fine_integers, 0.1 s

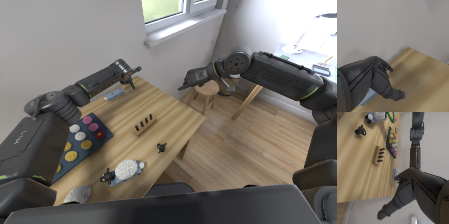R 511 -131 190, 54 8 -84, -14 99 0, 60, tips 13 -11 103, 13 88 104, 5 36 63, -8 33 56, -18 33 50. L 717 187 56, 10 -14 -98, -82 -57 0, 39, tips 13 -4 105, 12 -75 106, 5 -36 63, -8 -34 56, -18 -33 50. Base. Camera 129 -6 517, 61 -5 -79, -8 -100 0
51114,-13114,18976,-1843,25636,537,5998,1271,-1061,10321,1335,8773,10434,477,3621,6293,-847,3330,5614,-1783,3301,4994,71720,18684,5562,27040,-14100,2326,3930,1289,-377,10468,1238,-7497,10553,506,-3636,6256,-846,-3356,5562,-1803,-3294,5026,0,0,0

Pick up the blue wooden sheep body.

51202,-13063,19018,-3012,25548,886,6018,1252,-1034,10329,1376,8898,10428,476,3619,6282,-850,3331,5602,-1761,3309,4993,72136,24741,5473,27586,-13117,2361,3943,1291,-356,10465,1218,-7496,10532,531,-3640,6273,-850,-3361,5527,-1768,-3221,5025,6,12,-2
